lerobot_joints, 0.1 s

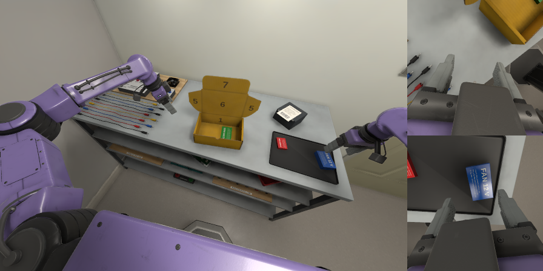R joints 83 73 97 87 -63 -99 38, 544 -463 969, 14 1 -99, 10 -99 0, 77. L joints 104 57 76 86 -48 -84 -5, 597 280 1022, 19 -29 -94, -83 -56 1, 70. Torso joints 769. Base. Head 13 53. Camera 122 16 1477, 59 13 -80, 22 -98 0
{"right_j1.pos": 82.8, "right_j2.pos": 73.0, "right_j3.pos": 97.3, "right_j4.pos": 86.6, "right_j5.pos": -62.8, "right_j6.pos": -99.0, "right_j7.pos": 37.9, "right_grip.pos": 82, "left_j1.pos": 104.1, "left_j2.pos": 56.7, "left_j3.pos": 76.2, "left_j4.pos": 86.0, "left_j5.pos": -47.7, "left_j6.pos": -84.4, "left_j7.pos": -5.3, "left_grip.pos": 74, "t1.pos": 769.2, "forward.pos": 0.0, "left.pos": 0.0, "turn_left.pos": 0.0, "pan.pos": 12.6, "tilt.pos": 53.0}

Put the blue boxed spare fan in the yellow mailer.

{"right_j1.pos": 82.0, "right_j2.pos": 73.8, "right_j3.pos": 97.4, "right_j4.pos": 85.8, "right_j5.pos": -63.4, "right_j6.pos": -97.9, "right_j7.pos": 35.8, "right_grip.pos": 82, "left_j1.pos": 103.9, "left_j2.pos": 56.7, "left_j3.pos": 76.2, "left_j4.pos": 85.9, "left_j5.pos": -47.8, "left_j6.pos": -84.3, "left_j7.pos": -5.4, "left_grip.pos": 74, "t1.pos": 769.5, "forward.pos": 0.0, "left.pos": 0.0, "turn_left.pos": 0.0, "pan.pos": 12.5, "tilt.pos": 52.9}
